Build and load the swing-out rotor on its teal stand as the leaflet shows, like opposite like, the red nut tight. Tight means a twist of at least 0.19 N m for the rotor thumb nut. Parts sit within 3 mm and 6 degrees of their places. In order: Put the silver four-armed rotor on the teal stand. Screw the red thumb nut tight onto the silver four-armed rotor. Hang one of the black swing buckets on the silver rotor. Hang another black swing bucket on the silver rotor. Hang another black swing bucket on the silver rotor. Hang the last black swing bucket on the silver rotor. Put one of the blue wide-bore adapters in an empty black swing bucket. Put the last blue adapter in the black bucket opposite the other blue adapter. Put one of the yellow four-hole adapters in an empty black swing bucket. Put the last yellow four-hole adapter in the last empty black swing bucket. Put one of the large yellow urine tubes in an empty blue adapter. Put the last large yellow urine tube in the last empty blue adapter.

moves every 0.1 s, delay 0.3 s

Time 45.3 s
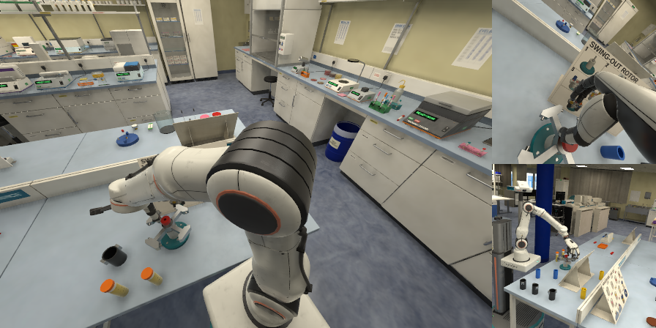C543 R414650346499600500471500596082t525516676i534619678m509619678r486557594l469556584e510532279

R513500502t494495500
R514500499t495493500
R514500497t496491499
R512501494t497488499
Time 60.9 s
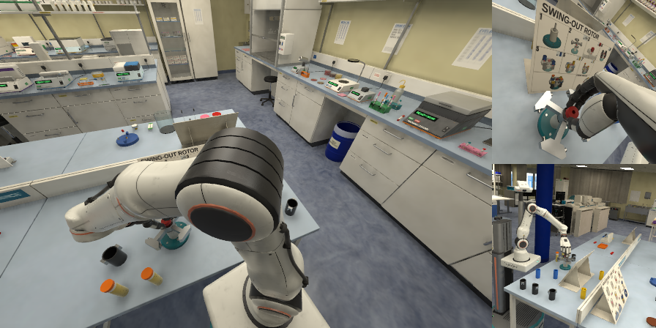C543 R423651331499600501540500592022t516544675i535584677m509590678r486561580l469559572e502534278

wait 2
R503498498t510517495i497491497m499489496
Rt499500500i500499500m499500500
R504497498t500499500i500501500m500501500
R504495499t500499500i500501500m500501500
R503487499t500498499i499501499m500501499
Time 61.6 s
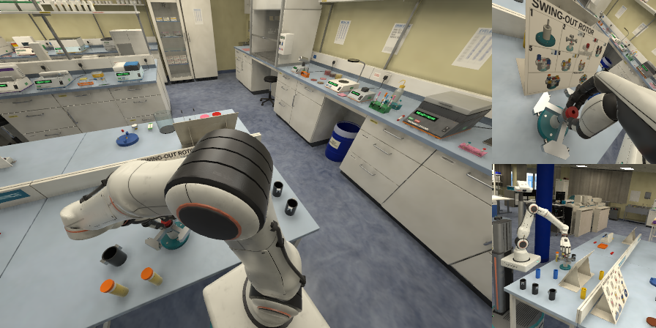C543 R423651331500600500547500588022t515544675i535584677m510591678r486561580l469559572e499534279

R504478501t500498500i499501499m500502500
R514476509500498501500t503492501i499509499m500508500r500497504l501498503
R526482520499496501500t504493501i499511500m500506500r500496505l501496505
R537491527499493501500t505495501i499509501r500497510l500499506
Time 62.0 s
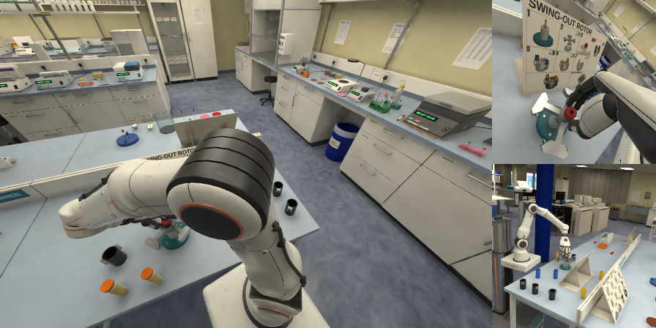C543 R424649331500600500548500588028t515542675i536589678m509592678r486561580l469559572e500534279

R542498531499490500500l500499504
R544502532499487500500t502499501r500500506
R543504532499486501500r500500503l501500502
R543506532499485501500r500500503l500501504
